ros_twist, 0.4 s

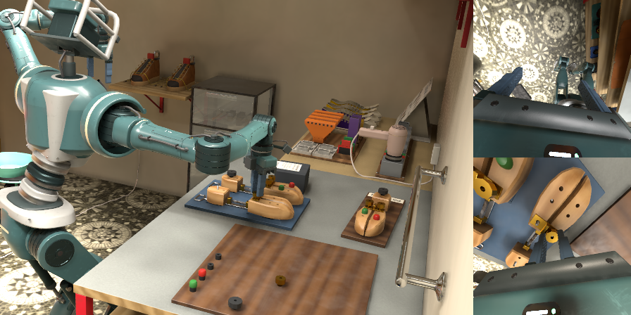R 412 -433 90, -1 0 -100, -21 -98 0, 22. L 301 288 316, 0 0 -100, 0 -100 0, 110. Base. Camera -756 -1481 728, 68 66 -32, 72 -69 7

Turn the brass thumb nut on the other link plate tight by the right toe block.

right_twist: {linear: {x: 0.000, y: -0.001, z: 0.000}, angular: {x: -0.01, y: 0.00, z: -1.99}}
right_gripper: {position: 0.015}
left_twist: {linear: {x: 0.000, y: 0.000, z: 0.000}, angular: {x: 0.00, y: 0.00, z: 0.00}}
left_gripper: {position: 0.110}
cmd_vel: {linear: {x: 0.000, y: 0.000}, angular: {z: 0.000}}
